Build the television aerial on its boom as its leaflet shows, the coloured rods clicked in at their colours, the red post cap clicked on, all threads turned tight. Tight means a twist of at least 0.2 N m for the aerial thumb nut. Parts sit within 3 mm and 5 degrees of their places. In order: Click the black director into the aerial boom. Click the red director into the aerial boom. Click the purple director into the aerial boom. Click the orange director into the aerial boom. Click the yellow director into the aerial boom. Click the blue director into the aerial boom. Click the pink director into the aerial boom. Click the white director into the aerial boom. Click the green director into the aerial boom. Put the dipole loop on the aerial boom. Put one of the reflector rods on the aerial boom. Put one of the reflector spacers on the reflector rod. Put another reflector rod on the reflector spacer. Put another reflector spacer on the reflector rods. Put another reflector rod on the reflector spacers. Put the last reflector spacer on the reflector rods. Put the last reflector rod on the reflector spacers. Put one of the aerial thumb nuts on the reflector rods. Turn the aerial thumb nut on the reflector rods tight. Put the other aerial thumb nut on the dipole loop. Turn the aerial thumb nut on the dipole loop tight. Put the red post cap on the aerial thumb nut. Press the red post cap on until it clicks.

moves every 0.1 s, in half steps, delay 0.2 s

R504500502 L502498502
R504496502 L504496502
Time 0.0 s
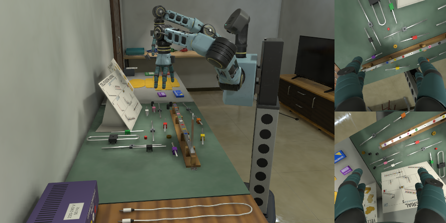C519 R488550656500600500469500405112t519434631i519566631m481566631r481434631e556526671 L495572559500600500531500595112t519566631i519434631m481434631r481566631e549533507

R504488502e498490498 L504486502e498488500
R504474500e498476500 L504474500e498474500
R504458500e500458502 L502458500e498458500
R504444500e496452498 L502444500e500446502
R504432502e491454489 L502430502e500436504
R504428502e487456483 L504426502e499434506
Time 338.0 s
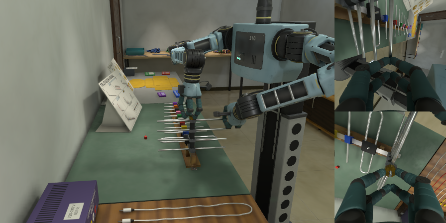C519 R518593502493600496544500410016t518484630i519516631m481505627r481496626e513542580 L559596503493550586496413550000t519506630i519492630m481493630r481507630e624532429

Ri498454462
Rt500524488i498462474m500474481r500526481
Rt500509497i499485494m500490495r500510495
Rt500499500i500501500m500501500r500499500
Rt500497500i500503500m500503500r500497500
Rt500496500i500504500m500504500r500496500
hold
Rt500499500
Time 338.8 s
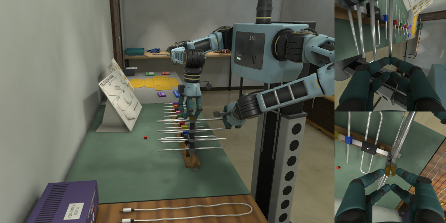C519 R518593502493600496543500410022t518481630i519520631m481508627r481493627e513542580 L559596503493550586496413550000t519506630i519492630m481493630r481507630e624532429

Rm500508502r500491502
R502498502500496500500t500499501i500501500m500510503r500489503
R504498498500474500500m500509503r500489503
R506498495500444500500m500506502
R511498491500406500500t500499500m500504501r500496501
R515498489498376500500r500497501
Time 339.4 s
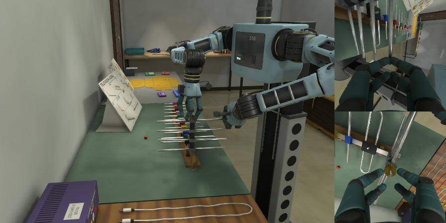C519 R518592502493600496546500411027t518478631i519522631m481518630r481482629e513542580 L559596503493550586496413550000t519506630i519492630m481493630r481507630e624532429

R519498492498358500500
R523498494498352500500
R520500498498368502500
R516500499500394502500
R510500503500432502500
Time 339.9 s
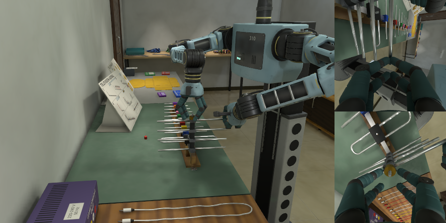C519 R521592499498600492595500469028t518478631i519522631m481522631r481478631e513540580 L559596503493550586496413550000t519506630i519492630m481493630r481507630e624532429

R506498503500464500500
hold
hold
hold
hold
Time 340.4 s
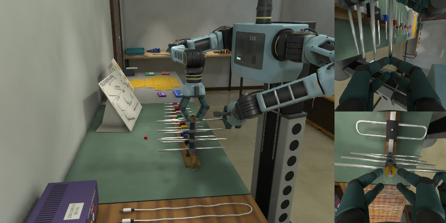C519 R523592499501600492599500517028t518478631i519522631m481522631r481478631e513540580 L559596503493550586496413550000t519506630i519492630m481493630r481507630e624532429

hold
hold
R502500504
hold
hold
R502500502
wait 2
Rt500509500i500495500m500496500r500504500
hold
Rt500505500m500496500r500504500
R502498504t500498500i500501500m500496500r500504500
Rm500496501r500504501
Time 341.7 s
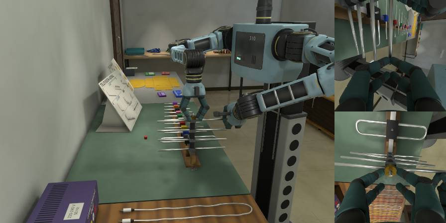C519 R523593499502600492599500517021t518483631i519520631m481519631r481480631e513540580 L559596503493550586496413550000t519506630i519492630m481493630r481507630e624532429

Rm500496501r500504501
Rt500508498i500489497m500492497r500508497
Rt500521491i500470486m500474485r500527485
Rt500531482i500456471m500461470r500539470
Rt501533480i500454466m500465471r500535471
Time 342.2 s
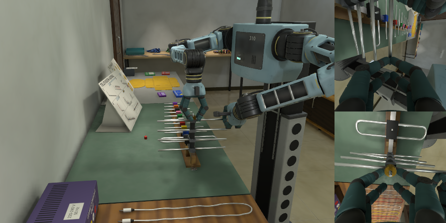C519 R523593499502600492599500517021t518482631i519520631m481513631r481486631e513540580 L559596503493550586496413550000t519506630i519492630m481493630r481507630e624532429

Ri500454465m500467473
hold
Rt500531481
hold
hold
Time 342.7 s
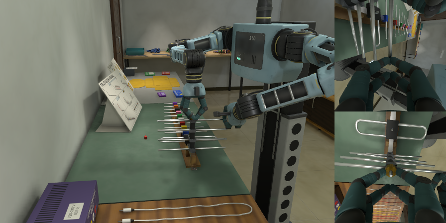C519 R523593499502600492599500517016t519485630i519518631m481504626r481495627e513540580 L559596503493550586496413550000t519506630i519492630m481493630r481507630e624532429

Lt500495497i500509496m500510495r500490495
Lt500490495i500516492m500518491r500483491
Lt500489494i500517491m500519490r500482490
Lr500482491
hold
Lm500519491r500481491
Lr500481490
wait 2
R500496504500504500500 Lt500489495m500520490r500480490
R500496504500510500500 Lm500520489
R500496504500514500500
R500498504500516502500
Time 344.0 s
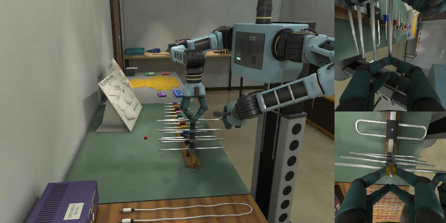C519 R523593499502600492599500517016t519485630i519518631m481504626r481495627e513540580 L559596503493550586496413550000t519504630i519494630m481495631r481506631e624532429

R498498504500516502500 Lr500480489
R498498504500516500500
R498496504500516500500
R498496504500518500500
R498498504500518500500t500531482i500454464
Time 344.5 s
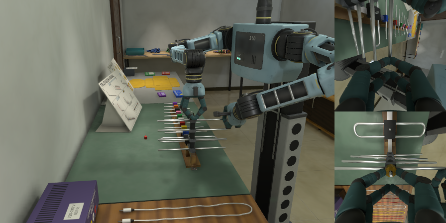C519 R522593499501600491600500507016t518485630i519518631m481504626r481495627e513540580 L559596503493550586496413550000t519504630i519494630m481495631r481506631e624532429

R498498504500518500500
R498498504500520500500
R498496504500524502500
R498496504500528502500
R498496504500530500500
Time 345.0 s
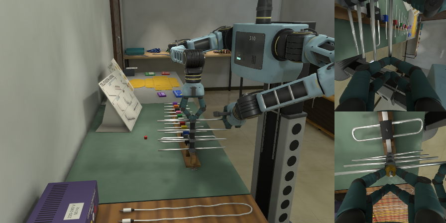C519 R522593499500600491600499495016t518485630i519518631m481504626r481495627e513540580 L559596503493550586496413550000t519504630i519494630m481495631r481506631e624532429

R498498504500530500500
R497498506500530500500
R497498506500530500500
R497496506500530500500 Lt500492496i500513494m500516492r500483492
R496496506500530500500 Lt500493497i500512495m500515493r500485493
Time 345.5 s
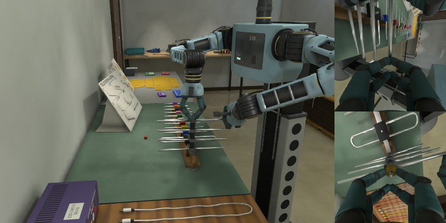C519 R521593499498600491597500476016t518485630i519518631m481504626r481495627e513540580 L559596503493550586496413550000t519504630i519494630m481495631r481506631e624532429

R496498506500530500500 Lt500492496i500513494m500516492r500484492
R497498506500530500500 Li500512494m500515492r500485492
R497498506500530500500 Lt500496499i500506498m500510496r500491496
R497496506500530500500
R497496506500530500500
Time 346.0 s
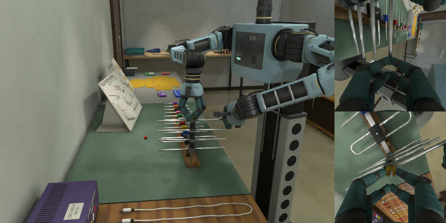C519 R520593500497600492591499458016t518485630i519518631m481504626r481495627e513541581 L559596503493550586496413550000t519504630i519493630m481495631r481506631e624532429

R502498502500498500500 Lt500496498i500507497m500511495r500489495
Lt500494497i500509496m500512494r500488494
Rt501528484i500453463 Li500511495m500514493r500486493
Lt500492496i500512494m500515492r500485492
Li500513494m500516492r500484492
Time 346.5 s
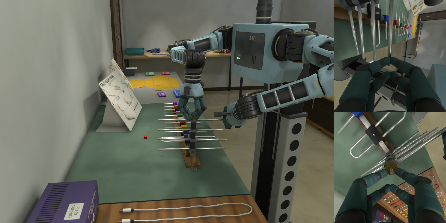C519 R520593499496600492586499449013t518489629i519518631m481504626r481495627e513541580 L559596503493550587496413549000t519505631i519493630m481494632r481506632e624532429

R501498506500500500500t501525485i500454465m500469474r500532474 Lt500491495i500514493m500517491r500483491
Lt500490495i500516492m500518490r500482490
R501498506 Li500516491m500518489r500481489
R501498506 Lt500490494i500517490m500519488
Rt500523487i500457469m500471477r500529477 Lt500491494i500515491m500518489r500482489
Rt500511495i500478490m500485491r500515491 Lt500498498i500505497m500508496r500492496
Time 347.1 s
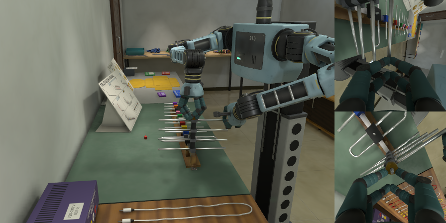C519 R520593499497600492587499450013t519489629i519518631m481504626r481495627e513541580 L559596503493550587496413550000t519504630i519494630m481495631r481505631e624532429

Rt500499500i500501500m500501500r500499500 Lt500501500i500500499m500503498r500497498
Rt500497500i500503500m500504500r500496500
Rt500496500i500504500m500506500r500494500
Rt500489501i500508500m500514502r500486502
Rt500489501i500509499m500516503r500485503 Lt500499499i500503499
Rt500491501i500505500m500514503r500487503 Lt500494497i500510496m500511494r500489494
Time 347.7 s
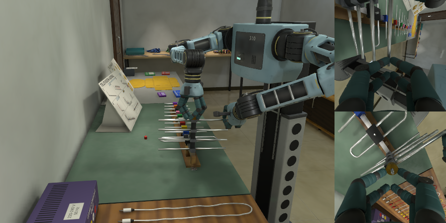C519 R520593499497600492587499450022t519484629i519523631m481510627r481490627e513541580 L559596503493550586496413550000t519506630i519492630m481494631r481506631e624532429

Ri500499500m500509502r500492502 Lt500490495i500515492m500516490r500484490
Rm500505502r500495502 Lt500497499i500504498m500506496r500494496
Rm500502501 Lt500500501i500501500m500502499r500498499
Li500500499m500502499r500498499
Lt500505501i500494501m500495501r500505501
Lt500501501i500499502m500497501r500503501
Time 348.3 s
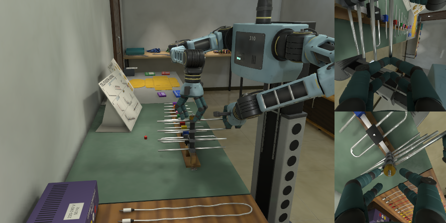C519 R520593499497600492587499451036t519474630i519526631m481526631r481474631e513541580 L559596503493550586496413550000t519506630i519493630m481494630r481506630e624532429

Lt500499501i500499502
Li500501501
Lt500498500i500503500m500501500r500499500
Lt500500499i500504499m500502500r500498500
Lt500498499i500501499m500500499r500500499
Lt500494497i500507496m500506497r500494497
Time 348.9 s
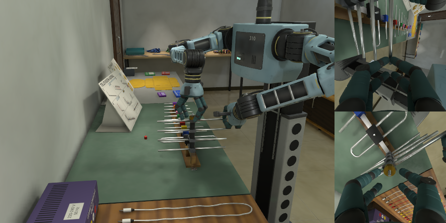C519 R520593499497600492587499451036t519474630i519526631m481526631r481474631e513541580 L559596503493550586496413550000t519507631i519492631m481491631r481509631e624532429

R502500502500498500500 Lt500493497i500508496m500507496r500493496
Lt500497499i500503499m500502499r500498499
Li500503499
Li500503499
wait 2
R499498506t500507500i500492500m500492500r500509499 Lm500502500r500498500
R499498510t500511500i500488500m500489500r500513499
Rt500511501i500488500m500489500r500512500 Lt500498499
Rt500503500i500494499m500495499r500506499
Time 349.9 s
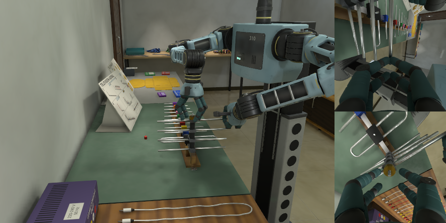C519 R520593499497600492587499452033t519475631i519525631m481525631r481475631e513541580 L559596503493550586496413550000t519505631i519492631m481493630r481507630e624532429

R501500506t500513494i500476489m500479490r500521490 Lm500503499
Rt500525486i500460474m500465477r500535476
Rt500530482i500454465m500463471r500537470
Rt500527484i500457469m500472478r500528478 Lm500502499r500497499
Rt500530483i500454466m500469476r500530476
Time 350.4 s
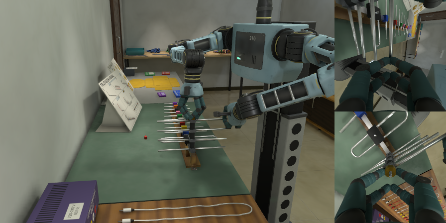C519 R520593500497600492587499452018t519483630i519518631m481506626r481495626e513541581 L559596503493550586496413550000t519506631i519492631m481493630r481507630e624532429

Rt500531482i500453463m500468474r500532474
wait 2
R500498504500504502500
R500498504500508502500
R500498504500510500500 Li500503499
R500498504500512500500
R500498504500512500500
R498498504500514500500
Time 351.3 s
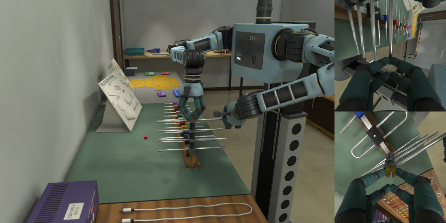C519 R520593500496600492586499449017t518484629i519517631m481505626r481496626e513541581 L559596503493550586496413550000t519505631i519492631m481493630r481507630e624532429

R498498502500514500500t500526487i500459472m500473481r500527481
R498498500500514500500t500524488i500463475m500474483r500525482 Lt500493497i500509495m500509496r500491496
R498498498500514502500t500526485i500460470m500471478r500529477 Lt500497499i500503498m500502499r500498499
R498498500500514502500t500529482i500457465m500467473r500532473 Li500502499m500502499
R498498500500512500500t500529483 Lt500498499
